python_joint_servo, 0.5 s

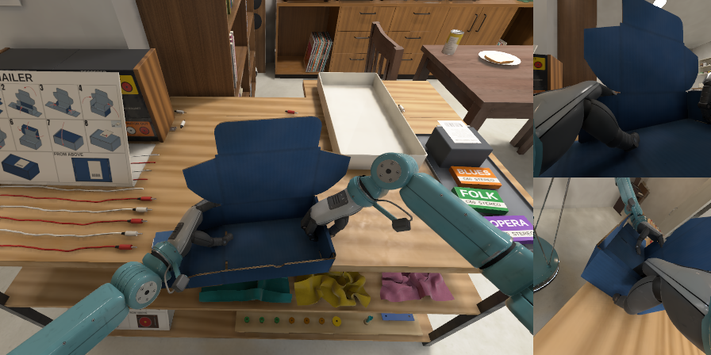R joints 47 30 -44 86 77 -77 -57, 480 -130 23, 1 0 -100, -1 100 0, 5, tips 18 45 121, 21 63 124, 4 65 126. L joints 15 33 -40 94 45 7 28, 512 94 32, 41 -77 -50, -83 -9 -55, 57, tips 16 -13 123, 22 -85 126, 4 -85 126. Torso joints 297. Base. Head 0 46. Camera 152 0 554, 70 0 -72, 0 -100 0
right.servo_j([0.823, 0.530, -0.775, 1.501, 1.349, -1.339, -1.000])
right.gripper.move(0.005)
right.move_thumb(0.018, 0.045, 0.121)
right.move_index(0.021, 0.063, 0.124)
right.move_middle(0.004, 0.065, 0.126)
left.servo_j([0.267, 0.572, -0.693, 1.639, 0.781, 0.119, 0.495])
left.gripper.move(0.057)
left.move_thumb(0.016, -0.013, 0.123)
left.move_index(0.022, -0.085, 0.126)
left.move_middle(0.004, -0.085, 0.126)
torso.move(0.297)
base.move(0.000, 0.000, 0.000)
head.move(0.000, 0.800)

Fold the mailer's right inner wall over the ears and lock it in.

right.servo_j([0.822, 0.523, -0.777, 1.488, 1.345, -1.330, -1.006])
right.gripper.move(0.000)
right.move_thumb(0.023, 0.071, 0.105)
right.move_index(0.020, 0.053, 0.121)
right.move_middle(0.004, 0.056, 0.123)
left.servo_j([0.272, 0.564, -0.708, 1.617, 0.776, 0.127, 0.493])
left.gripper.move(0.064)
left.move_thumb(0.009, -0.005, 0.121)
left.move_index(0.020, -0.083, 0.125)
left.move_middle(0.004, -0.084, 0.126)
head.move(0.001, 0.801)
